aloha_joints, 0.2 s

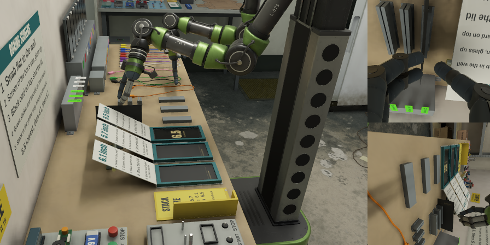R joints 24 -8 106 21 -109 -115, 368 -190 906, -9 89 -45, -5 45 89, 126, tips 0 -86 139, 12 84 140, -12 85 140. L joints -24 17 86 -44 -100 -68, 607 85 916, 34 -2 -94, 0 100 -2, 13, tips 0 16 145, 12 -14 147, -12 -15 147. Torso joints 692. Base. Camera 590 1213 1463, -15 -85 -50, -99 15 5
[-0.421, 0.304, 1.495, -0.762, -1.750, -1.183, 0.10, 0.000, 0.016, 0.145, 0.012, -0.014, 0.147, -0.012, -0.015, 0.147, 0.420, -0.136, 1.857, 0.369, -1.904, -2.000, 1.00, 0.000, -0.086, 0.139, 0.012, 0.084, 0.140, -0.012, 0.085, 0.140, 0.692, 0.000, 0.000, 0.000]

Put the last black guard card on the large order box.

[-0.450, 0.362, 1.398, -0.803, -1.745, -1.151, 0.10, 0.000, 0.015, 0.146, 0.012, -0.014, 0.147, -0.012, -0.014, 0.147, 0.421, -0.137, 1.857, 0.371, -1.904, -2.001, 1.00, 0.000, -0.085, 0.139, 0.012, 0.085, 0.140, -0.012, 0.085, 0.140, 0.692, 0.000, 0.000, 0.000]
